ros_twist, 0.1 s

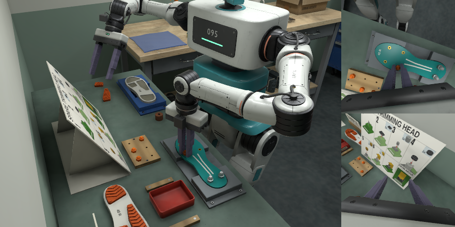R 437 -301 193, 54 19 -82, 34 -94 0, 76. L 364 119 43, 0 0 -100, -25 97 0, 16. Base. Camera 873 688 702, -51 -65 -55, -78 62 -1

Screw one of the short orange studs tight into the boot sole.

right_twist: {linear: {x: 0.000, y: 0.000, z: 0.000}, angular: {x: 0.00, y: 0.00, z: 0.00}}
right_gripper: {position: 0.076}
left_twist: {linear: {x: 0.000, y: 0.000, z: 0.000}, angular: {x: -0.01, y: 0.00, z: -2.13}}
left_gripper: {position: 0.000}
cmd_vel: {linear: {x: 0.000, y: 0.000}, angular: {z: 0.00}}
